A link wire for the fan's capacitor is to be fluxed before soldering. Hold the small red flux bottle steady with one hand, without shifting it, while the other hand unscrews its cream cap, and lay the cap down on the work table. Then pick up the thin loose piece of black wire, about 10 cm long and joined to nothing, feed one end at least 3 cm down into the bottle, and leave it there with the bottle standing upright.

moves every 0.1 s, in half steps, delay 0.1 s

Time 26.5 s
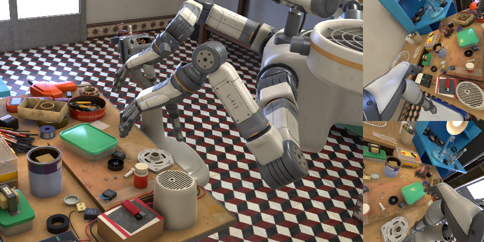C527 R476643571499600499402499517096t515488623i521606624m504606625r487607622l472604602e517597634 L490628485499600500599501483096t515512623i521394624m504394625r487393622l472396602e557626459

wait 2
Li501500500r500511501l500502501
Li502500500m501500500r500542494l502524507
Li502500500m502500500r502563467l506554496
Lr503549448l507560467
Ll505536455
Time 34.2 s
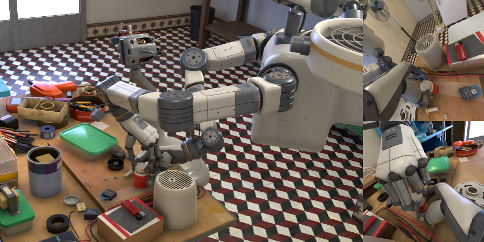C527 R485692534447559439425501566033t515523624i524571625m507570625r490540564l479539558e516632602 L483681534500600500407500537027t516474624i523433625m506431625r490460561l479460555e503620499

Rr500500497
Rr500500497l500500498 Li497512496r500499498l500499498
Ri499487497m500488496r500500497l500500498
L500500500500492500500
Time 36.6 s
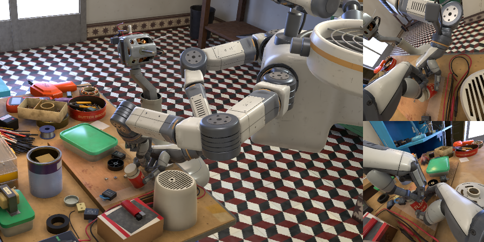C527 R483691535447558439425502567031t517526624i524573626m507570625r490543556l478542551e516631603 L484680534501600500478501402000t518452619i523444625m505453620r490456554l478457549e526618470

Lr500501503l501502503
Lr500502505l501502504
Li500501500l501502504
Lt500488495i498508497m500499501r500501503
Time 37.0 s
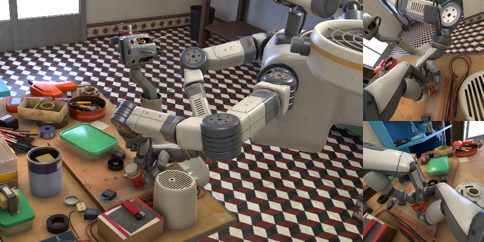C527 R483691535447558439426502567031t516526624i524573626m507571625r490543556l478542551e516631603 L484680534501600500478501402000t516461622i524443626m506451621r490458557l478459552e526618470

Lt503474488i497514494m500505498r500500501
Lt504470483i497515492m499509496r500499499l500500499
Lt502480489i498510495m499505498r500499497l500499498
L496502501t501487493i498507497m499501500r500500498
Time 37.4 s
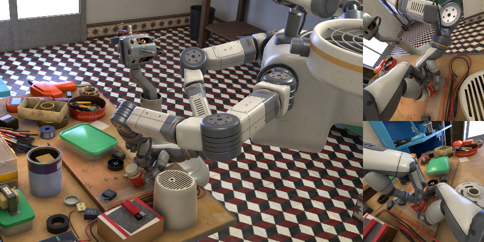C527 R483691535447558439426502567031t516526624i524573626m507571625r490543556l478542551e516631603 L484680534501600500478501402000t517454620i524448624m507452620r490458559l478459554e526618470

L499488503t499497497i499501499m499495502r500501501l501500500
L499470503500502500500t498516503i501487502m500483505r500500504l500500503
Rt501533487i498482494 L495468497506508494500t498530504i502481502m500478505r500501504l500501504
Rt506534487i497484495 L487476494513516487500t498530504i501479501m500476503r500501507
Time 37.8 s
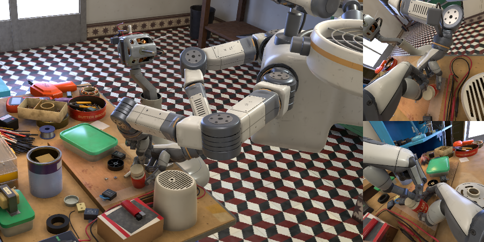C527 R483690534447558438425502566030t507525623i525569625m508570625r490543556l478542551e516631602 L484676535502600501477501403005t515461621i525440625m505442624r490458560l478459554e525618471

Rt509534488 L480492492516520484500t499518502i499486500
L477502488520520483500r500501503l500500502
Rt510534487m497481492 L477508488520520483500t500501500m501498500r500500501
L475508489520520483500t501500500
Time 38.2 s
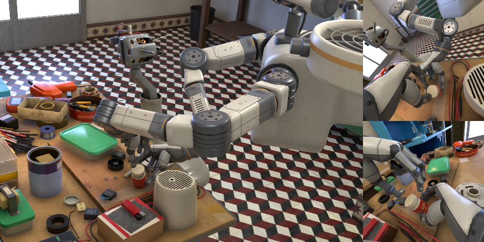C527 R483690534447558438425502566030t509524624i524569624m508570625r490543556l478542551e516631602 L481674533513599511467515407047t514485624i524423626m505423625r490460566l478460557e520620475

L474508490519520481500l501501502
L475510489519518481500t501499501i500501500
Rt507535487 L478510490518516484500
L482508491513514487500
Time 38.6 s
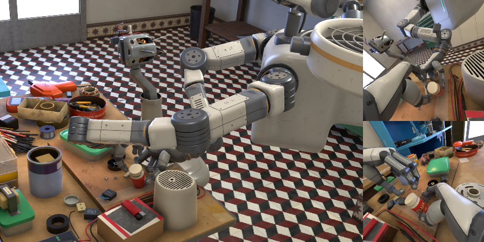C527 R483690535446558439425501566030t512524624i524570625m506569625r490543556l478542551e516631602 L476676532529593522457533416047t515485624i524422626m506423625r490460566l479461559e510625487

L487504494508510491500
hold
hold
hold
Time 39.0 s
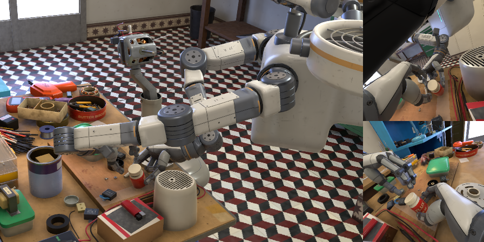C527 R483690535446558439425501567031t514524624i524570625m506569625r490543556l478542551e516631602 L474676531537589526453542422046t515484625i524423626m506423625r490460566l479461559e504629499

hold
hold
L512508498499498511500
L523516499497498518500
L523520499497498516500
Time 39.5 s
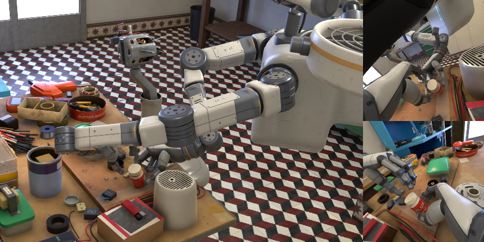C527 R483691535446558439425501567031t514524624i524570625m506569625r490543556l478542551e516631602 L474677531534590525453540422046t515484625i524423626m506423625r490460566l479461559e506628494

Rt506535486i498482495m499483493 L516522503499498509500
L510520505e507498489
L508518504501500502500
L503510503
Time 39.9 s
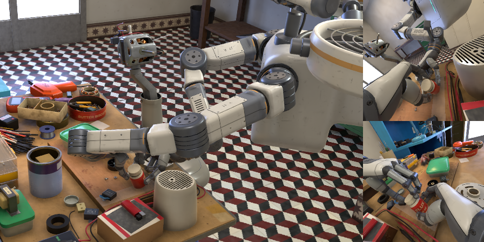C527 R483691535446558439425501567031t515524624i524571625m505569625r490543556l478542551e516631602 L478682531527593525450535421046t515484625i524423626m506423625r490460566l479461559e511627486

hold
hold
L497500499t500495500i500507500m500505500
hold
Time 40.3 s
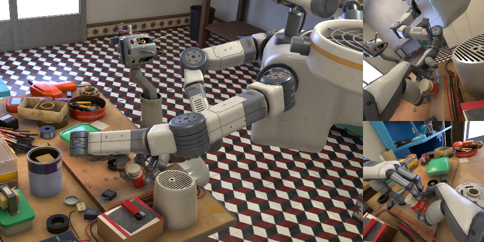C527 R483691535446558439425501567031t516524624i524571625m505569625r490543556l478542551e516631602 L479683531526593525450535421045t515483625i524423626m506423625r490460566l479461559e511628486

Lt500495500i500507500m500505500
Lt500495500i500507500m500505500
Lt500495500i500502500m500505500
Lt500495500i499501499m500505500
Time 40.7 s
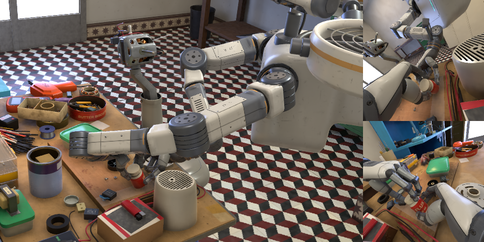C527 R483691535446558439425501567030t516524624i524571625m505569625r490543556l478542551e516631602 L478683531526593525450535421032t515477625i524431626m506430625r490460566l479461559e511628487

Rt502527491i498485496m500487495 L499500498t500493498i499507498m500503499
Rt501509498i499495499m500495499 Lt502478493i498515496m499509496r500500498l500500498
Rt500499500i500501500m500501500 Lt503465487i497521494m499516493r500500497
Rt500497500i500503500m500503500 Lt504462484i497523493m499518493l501500497
Rt499496500i500505500m500505500 Lt504462484i497523492m500518492r500500497
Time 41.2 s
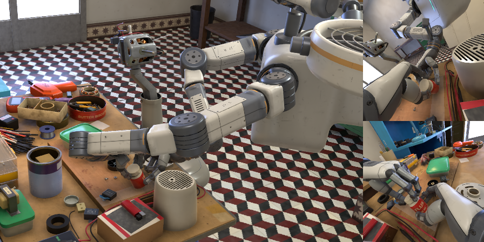C527 R483691535447558439425501567034t516522624i524573625m505570625r490543556l478542551e516631602 L478683531526593525450535421027t515475624i524433626m506432625r490460564l479461557e511628487

Rt499491500i500508500m500509500r500498503l501498502 Lr500500497l501499498
Rt499494500i500506500m500506500r500499503l500499503 Lr500500497l500500498
Ri500501500m501502500r500498506l500498506 Lr500500497l500500498
Rt499500500i500498500r500499503 L501500502498500501500
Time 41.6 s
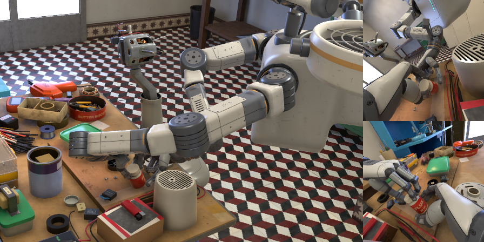C527 R484691534447558439425502566049t515515624i524580625m505578625r490542559l478540554e516631602 L478683531526593525450535421027t515474624i525434626m506432625r490460560l479460554e511628487

R500502500t500501500r500500502l500500503 L506498506492500507500r500499497l500499498
R502502499503498501500r500500502l501500502 L512496511484500516500
R504502499 L516496512480500521500
R503504497r500500502 L517498513478500524500r499499499l500499499
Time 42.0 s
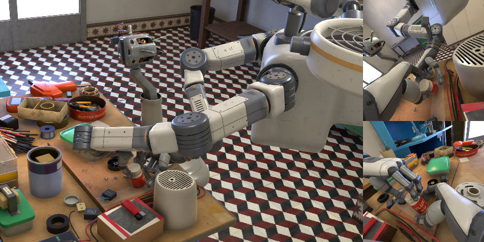C527 R484691534447559439425501566047t515516624i524578625m506577625r490541563l478540558e516631602 L479683532521596519448527419026t515474624i525434626m506432625r491459558l479460552e513625483

R503504497r500500502l500500501 L518500515478500522500
L515502514481500519500
R502502499 L512504511486500515500r500499499
Rr500499501 L506506506492500509500
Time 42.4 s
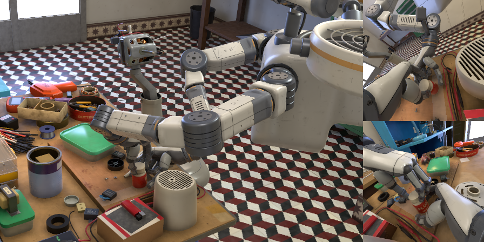C527 R484692534447559439425500566047t515516624i524578625m506577625r490541565l478539559e516632601 L482683534504600504445505417026t515474624i525434626m506432625r490458557l478459551e517621478

L503504501497500503500
hold
L500504500500500500500
L500504500
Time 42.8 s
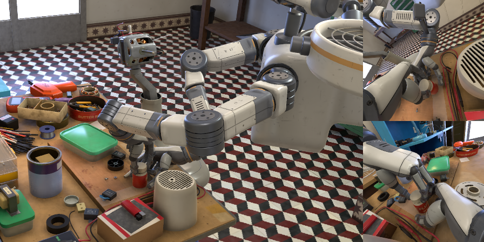C527 R484692534447559439425500566047t515516624i524578625m506578625r490540566l478539560e516632601 L483683535499600500445500416026t515474624i525434626m507432625r490458556l478459551e518620477

Rt500505500i500495500
R500500500499500498500 L503502497
R498498501i500501500 L505500496499498498500
Rt500504500i500502500
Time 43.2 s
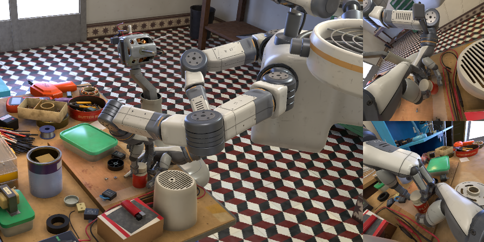C527 R484692534447559439425501566042t515520624i524576625m506577625r490540566l478539560e516632602 L483683535499600500445500416026t515474624i525434626m507432625r490458556l478459551e518620476

hold
Rt500503500
Rt500503500
Rt500503500
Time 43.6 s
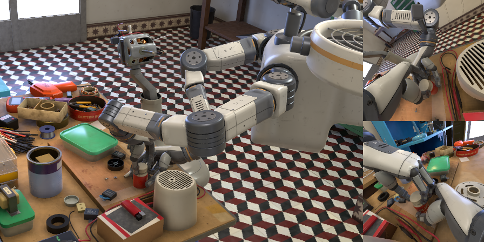C527 R484692534448559439425501566040t515523624i524578625m506577625r490540566l478539560e516632602 L484683535500600500446500416026t515474624i525434626m507432625r490458556l478459551e518620476

Ri500497500m500498500
Rt501515496i499491499m500492498r500501498l501500498
Rt502528490i499485497m499486496r500500497l501500497
Rt503531488i498485496m499486495r500500497
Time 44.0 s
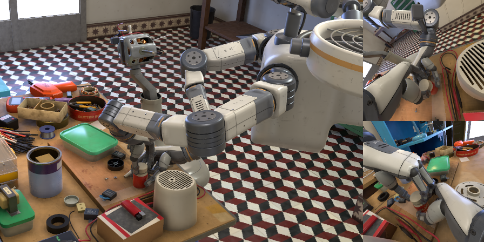C527 R484692534448559439425501566034t515526624i524575625m506575624r490540565l479539558e516632602 L484683535500600500446500416026t515474624i525434626m507432625r490458556l478459551e518620476

Rt504532488i498483496m499484495r500500497l501500497
Rm500484495r500500497
Rt504533487i499482496r500500497l500500498
Rt504534486m500484495r500500497l500500498 L502502499500498500500
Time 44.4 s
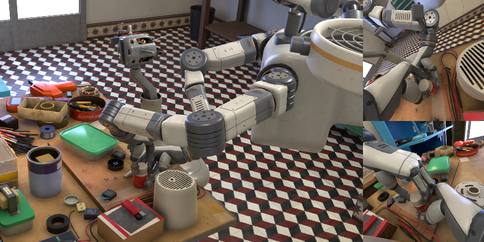C527 R484692534447559439425501566032t515526624i524574625m506574624r490540561l479539555e516632602 L484683535500600500446500416026t514474624i525434626m507432625r490458556l478459551e518620476

Rt504535485l500501498 L500502500500484500500t506462484
Rm499483495r500501497l500501498 L500502500499468498500
Rt504536485i497481495l500501498 L500502500499452498500
L502502499500440500500
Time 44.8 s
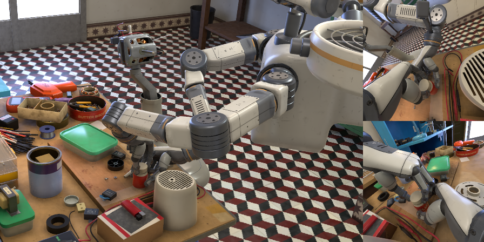C527 R484692534448559439425501566032t515527624i524574625m506574624r490541558l479540552e516632602 L484683535501600500460500408026t512474624i525434626m507431625r490458556l478459551e521620474

L500502500498432501500t511463484m499519492e546486466
Rt505535485m500482494r500501499l500501499 L497502499498426501500
R501500502500502500500 L497502497498424501500t518463484i496519493m498521491
L497502497498424501500t521463484i496518493
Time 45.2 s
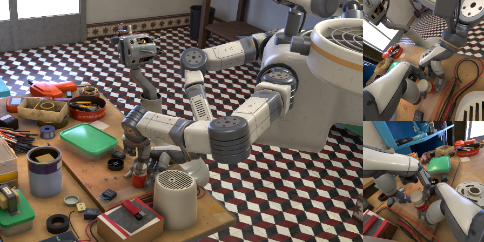C527 R484692534448559438424502565032t513528624i523574625m506575625r490541556l478541551e516631602 L484683535501600500510500401024t504472623i525437625m508430625r490458556l478459551e530618468

Rt507534485m499480493r499502499 L495502497498428501500
L496504495498432501500t520463483
L499506496498432501500t511463483i495523491m498519492
L501506496498432501500
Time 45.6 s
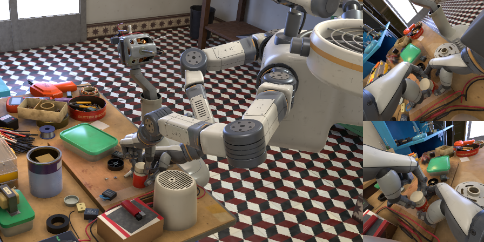C527 R484692534448559439425501566032t514527624i523574625m505574625r490543555l478542551e516631602 L484682535500600501558501419026t522473624i525432626m507433624r490458556l478459551e537617464

L501506496496434499500t500464484i495525491m499515494
Rt506536485m500482494 L499504496496432499500
R498500501 L497502497498440501500t496465485e480514511
L499502496498450501500
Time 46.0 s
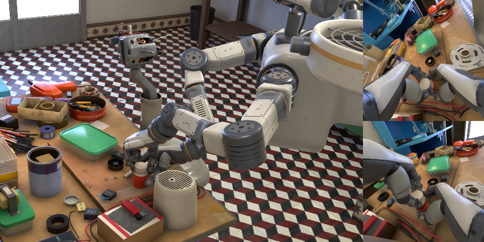C527 R484692534447559439425501566032t516527624i523574625m505573625r490543555l478542551e516632602 L484682536500600501591500459025t525473624i523432626m504435624r490458556l478459551e536619464

L499502496498468501500t495464485m501514495
L499502496498486501500
Lt494464485
L499504498
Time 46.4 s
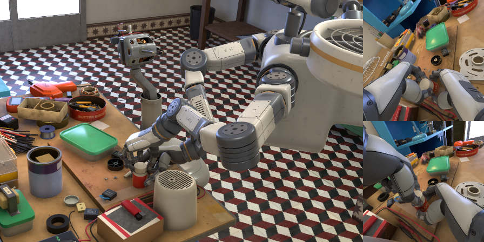C527 R484692534447559439425501566032t516526624i523574625m505573625r490543555l478542551e516632602 L484682535500600501596501473025t522473624i523432626m505434625r490458556l478459551e534620465

Lt498468488i498522493m500514494
Rt503536484m500483494 Lt498484496i499510498m500507498
L499504496t501500500i500499500m501500500
Lt501502500i499497500m500497500
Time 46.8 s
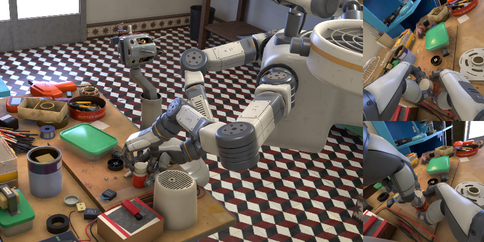C527 R484692534447559439425501566032t516526624i523574625m506573625r490543555l478542551e516632601 L484682536500600501596501473028t522475624i523431626m505433625r490458556l478459551e534620465

Lt501503500i499496500m500495500
Lt497508499i500492499m500491500r500502502l500501502
Lt494508499m501494500r500502506l500501503
Lt494504500i501498499l501503504
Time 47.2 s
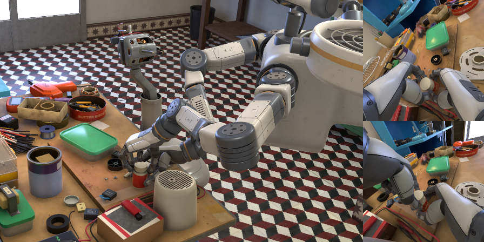C527 R484692534447559439425501566032t516527624i523574625m506573625r490543555l478542551e516632602 L484682535500600501596500473041t521481624i523424626m505426625r490459558l478459552e534620465

Lt496500500i501501500l501501505
L500490500500518500500r500500502
L501478502499542498500t499499500i500501500r500500502l500500503
L500480500499558498500r500500502
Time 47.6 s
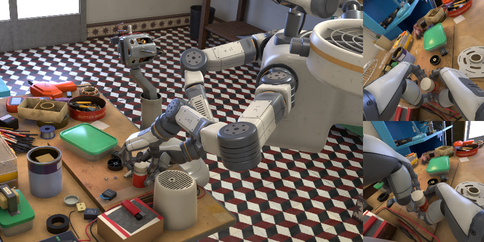C527 R484692534447559439425501566032t516527624i523574625m506573625r490543555l478542551e516632602 L484681535500600500593500464043t516483624i524424625m506425625r490460563l479461558e535620465

L501490502501566497500r500500502
L501494502502568499500r500500502l500500501
Rt502535485i499481495 L501494502502572499500
L500498500500572500500
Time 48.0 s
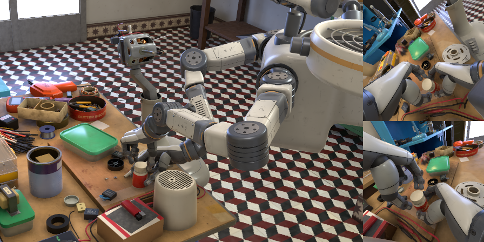C527 R484692534447559439425501566032t515527624i523574625m506573625r490543555l478542551e516632602 L484679535501600500561499420043t516482624i524424625m506425625r490460566l478461560e538618463

L501498502502572499500t499499500
L501500504502580499500
L501498504503588501500
L501498504503594501500
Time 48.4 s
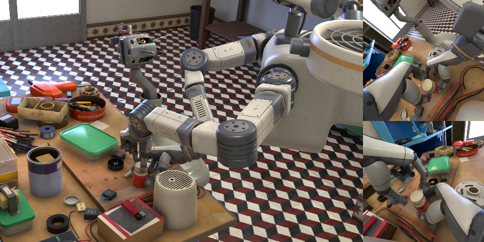C527 R484692534447559439425501566032t515527624i524574625m506574625r490543555l478542551e516632602 L483679535501600499515499401042t515482624i524424625m506425625r490460566l478461560e534619466

L501498502502600499500e429508548
L499500503502606499500
L499500503502606499500
L500500500500606500500e432500570
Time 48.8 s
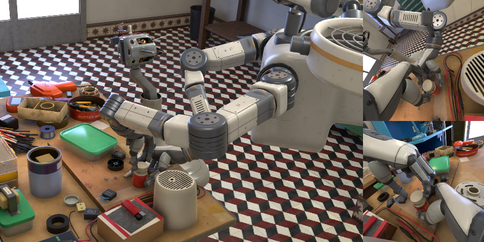C527 R484692534447559439425501566032t514527624i524574625m506574625r490543555l478542551e516632602 L483679536501600500436500423042t515481624i524424625m506425625r490460566l478461560e516622479

L500500500501606502500
L500498500501606502500
L498500501500606500500e458494566
L498504501500600500500e466470557
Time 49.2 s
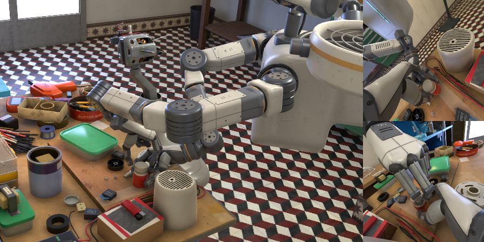C527 R484692534447559439425501566032t514527624i524574625m506574625r490543555l478542551e516632602 L483678536500600500400500493042t515481624i524424625m506425625r490460566l478461560e505621494

L498510501500592500500e477464545
Re500498500 L500514500500578500500e483472537
L501518502500558500500e490482526
L500518500500538500500
